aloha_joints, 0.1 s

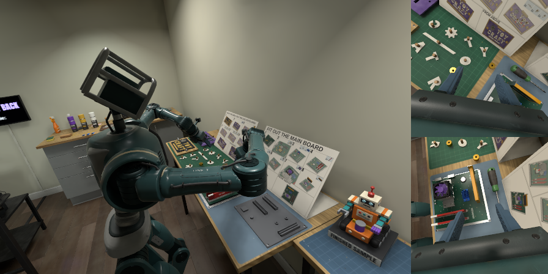R joints 89 29 -91 85 -70 61 -40, 514 -9 172, 0 55 -83, 100 1 1, 65. L joints 111 64 -114 134 -122 84 98, 431 285 187, 52 25 -82, 43 -90 0, 67. Torso joints 434. Base. Camera 104 -730 643, 29 89 -36, 92 -36 -13
[1.937, 1.123, -1.987, 2.346, -2.131, 1.466, 1.713, 0.61, 1.554, 0.507, -1.592, 1.487, -1.221, 1.064, -0.701, 0.60, 0.434, 0.000, 0.000, 0.000]

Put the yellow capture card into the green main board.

[1.935, 1.123, -1.988, 2.345, -2.134, 1.464, 1.714, 0.61, 1.556, 0.537, -1.587, 1.493, -1.221, 1.092, -0.718, 0.60, 0.435, 0.000, 0.000, 0.000]
